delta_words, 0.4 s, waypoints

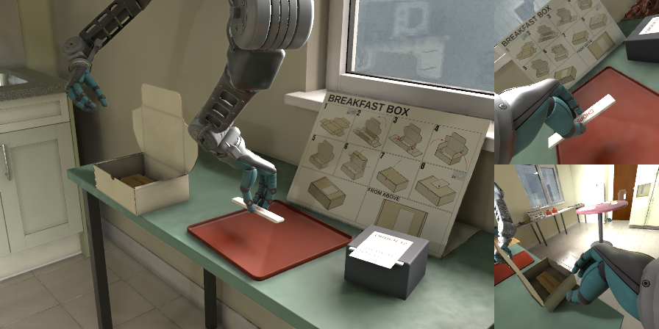R -433 325 1445, 63 72 -30, -42 -1 -91, 37, tips 15 21 125, 24 72 125, 6 72 125, -10 40 66. L 25 461 1040, 2 100 -1, -84 1 -54, 17, tips 15 -26 125, 21 -59 126, 4 -58 125, -13 -54 121. Base. Camera 1330, 0 33 94, 100 0 0

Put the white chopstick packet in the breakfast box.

R right 0 close 1t500500500i500500500m500500500r500500500 L left 80 up 27 away 24 tipaway 1 ccw 3 tipleft 1 close 15t499490498i500505498m500502499r500500500 B500500500
